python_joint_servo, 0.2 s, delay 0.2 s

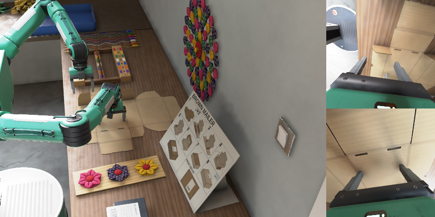R joints 98 28 -104 97 102 -67 155, 588 -46 816, 0 22 -97, -100 -2 0, 110. L joints 125 37 -120 120 115 -62 161, 471 112 904, 0 -17 -99, 100 0 0, 82. Torso joints 482. Base. Camera 478 -1476 1963, 20 77 -60, 97 -23 3
right.servo_j([1.717, 0.486, -1.822, 1.689, 1.774, -1.170, 2.703])
right.gripper.move(0.110)
left.servo_j([2.186, 0.645, -2.097, 2.100, 1.999, -1.079, 2.808])
left.gripper.move(0.082)
torso.move(0.482)
base.move(0.000, 0.000, 0.000)

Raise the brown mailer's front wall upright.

right.servo_j([1.694, 0.481, -1.835, 1.688, 1.754, -1.143, 2.712])
left.servo_j([2.139, 0.621, -2.180, 2.122, 1.887, -1.018, 2.858])
left.gripper.move(0.083)
torso.move(0.481)
